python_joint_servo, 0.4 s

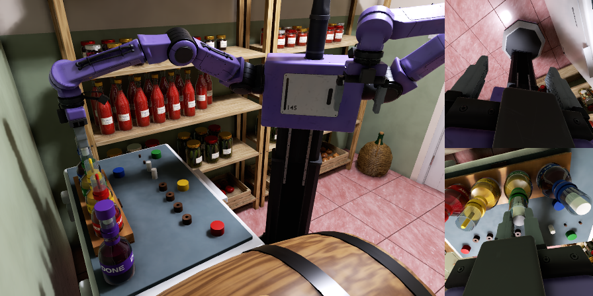R joints 131 33 -52 53 49 -89 12, 422 -709 1105, 0 0 -100, -75 -66 0, 20. L joints 155 39 65 122 -7 -103 101, 321 102 1239, 0 0 -100, 0 -100 0, 94. Torso joints 823. Base. Camera 1154 -123 1522, -87 -16 -47, -18 98 0
right.servo_j([2.280, 0.570, -0.902, 0.923, 0.858, -1.553, 0.218])
right.gripper.move(0.020)
left.servo_j([2.709, 0.685, 1.130, 2.131, -0.118, -1.793, 1.762])
left.gripper.move(0.094)
torso.move(0.823)
base.move(0.000, 0.000, 0.000)

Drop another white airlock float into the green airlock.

right.servo_j([2.267, 0.575, -0.894, 0.928, 0.855, -1.532, 0.207])
right.gripper.move(0.016)
left.servo_j([2.708, 0.683, 1.130, 2.129, -0.118, -1.793, 1.762])
